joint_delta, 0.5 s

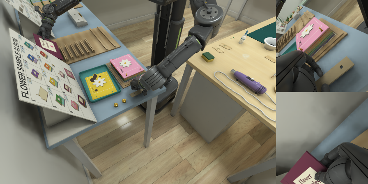R joints 52 40 -54 46 -52 41 -136, 693 -274 901, 31 95 -5, 70 -27 -66, 0, tips 12 36 104, 19 45 105, 4 45 105, -9 36 47, -18 35 43. L joints 68 52 -90 59 125 -74 -106, 511 333 816, 1 1 -100, 19 98 1, 9, tips 15 -23 91, 15 -53 92, 6 -37 54, -9 -35 49, -18 -34 44. Torso joints 725. Base. Camera 845 656 1368, -45 -46 -77, -72 69 1

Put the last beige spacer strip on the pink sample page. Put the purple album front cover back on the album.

R500500500500500500500500t504533479i497481490m500485492r500499500l500500500 L544573506741457551680491t500496498i501505498m500500500r500500500l500500500 B500500500
